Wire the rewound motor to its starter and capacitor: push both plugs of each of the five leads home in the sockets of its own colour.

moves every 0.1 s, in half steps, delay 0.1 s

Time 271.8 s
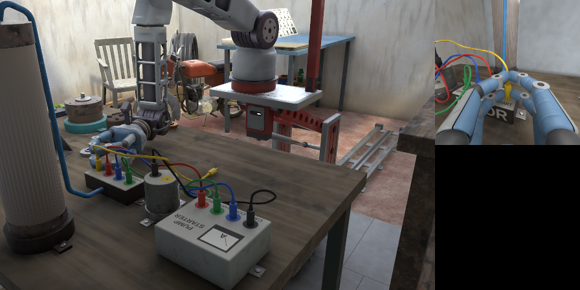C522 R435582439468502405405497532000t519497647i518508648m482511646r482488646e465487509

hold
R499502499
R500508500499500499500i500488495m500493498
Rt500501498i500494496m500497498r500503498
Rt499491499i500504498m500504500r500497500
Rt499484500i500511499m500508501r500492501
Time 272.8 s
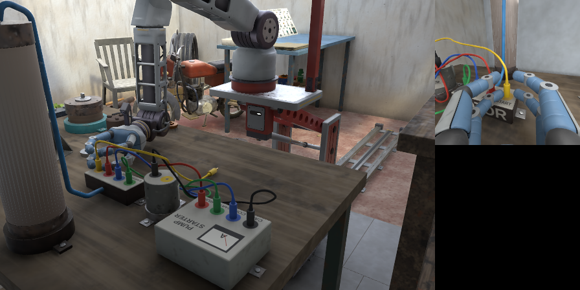C522 R435582439468501405405498532023t518480646i518519647m482520646r482485645e465488509

Rt500501500r500490502
Rr500489502
R504502499
Rr500489502
R504502502
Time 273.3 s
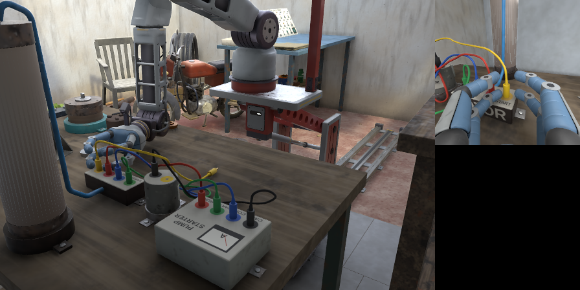C522 R435582439468501405405498532024t518480646i518520647m482520646r482480646e465487509

R505498509
R508492520503502497500
R510476532r500498500
R511458539504502496500r500505499
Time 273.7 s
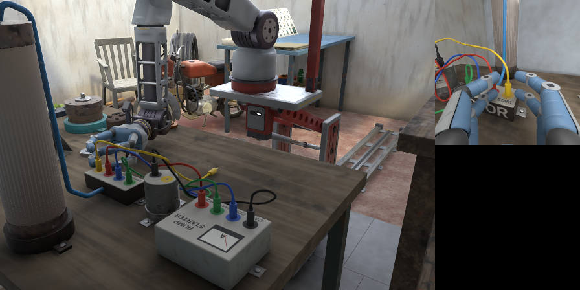C522 R436581442468503405405499532024t518480646i518520647m482520646r482473648e465484510

R510434537510500490500r500507499
R507416531516496485500
R505406523522492480500
R508408514526488475500
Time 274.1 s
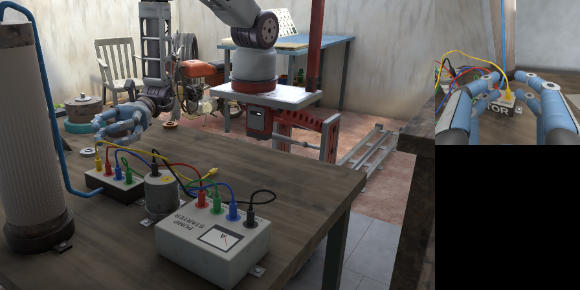C522 R438567449469513406405503531024t518480646i518520647m482520646r482479647e472462522

R522410509531486477500
R539420504532486479500
R559436499532486481500
R572452496532486481500
